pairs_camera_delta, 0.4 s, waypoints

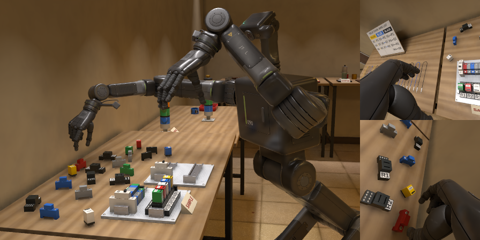R -385 100 1561, -13 95 27, -42 20 -89, 34, tips 15 13 124, 15 80 126, 6 44 74, -10 41 66, -21 39 60. L 7 -47 1046, 3 98 20, 92 -10 39, 96, tips 15 12 123, 21 -106 124, 4 -106 125, -13 -107 122, -28 -104 102. Base. Camera 502, -3 -98 -20

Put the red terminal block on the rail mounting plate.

R: position x=-12 y=+30 z=+14 rotation rx=+0.3 ry=-3.1 rz=+0.2 grip=+1 thumb thumb_x=+0 thumb_y=+0 thumb_z=+0 index index_x=+0 index_y=+0 index_z=+0 middle middle_x=+0 middle_y=+0 middle_z=+0 little little_x=+0 little_y=-1 little_z=-1 | L: position x=+0 y=+0 z=+0 rotation rx=+0.1 ry=+0.0 rz=+0.0 | base forward=+0 left=+0 turn_left=+0.0
